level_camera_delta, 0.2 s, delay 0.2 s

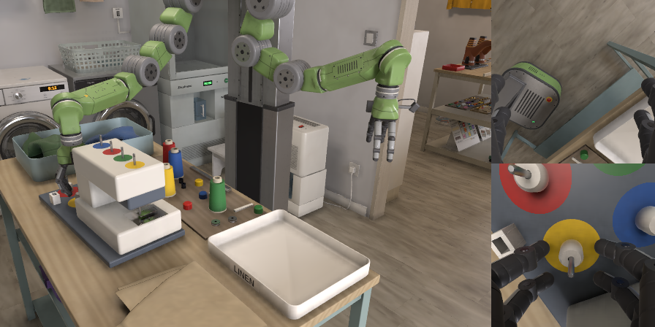R -502 584 1158, 0 100 0, 94 0 35, 42, tips 18 -30 147, 18 29 146, -18 29 147, -18 -28 146. L 389 424 1129, 0 100 0, -14 0 -99, 126, tips 18 74 147, 18 -74 147, -18 -74 147, -18 74 147. Base. Camera 1422, 1 39 92, 100 -1 0

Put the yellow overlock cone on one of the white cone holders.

R517438543500500500502t500500500i500502500m500501500r500498500 L500500500 B500500500
